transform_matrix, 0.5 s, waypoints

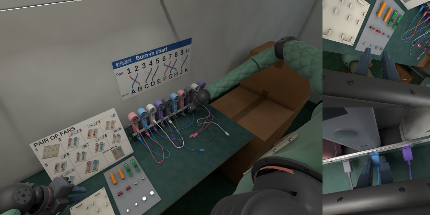R 738 -275 36, 47 -1 -88, -1 -100 0, 15. L 486 513 255, 14 -48 -87, 24 -83 50, 24. Base. Camera 122 372 842, 64 -40 -66, -57 -82 -5
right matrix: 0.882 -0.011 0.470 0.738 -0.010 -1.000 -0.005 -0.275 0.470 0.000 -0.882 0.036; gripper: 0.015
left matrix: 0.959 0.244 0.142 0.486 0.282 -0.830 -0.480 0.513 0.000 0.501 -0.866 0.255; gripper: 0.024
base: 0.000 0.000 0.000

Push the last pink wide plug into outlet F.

right matrix: 0.883 -0.011 0.469 0.735 -0.009 -1.000 -0.006 -0.274 0.469 0.001 -0.883 0.042; gripper: 0.025
left matrix: 0.954 0.258 0.152 0.487 0.299 -0.831 -0.469 0.505 0.005 0.492 -0.870 0.253
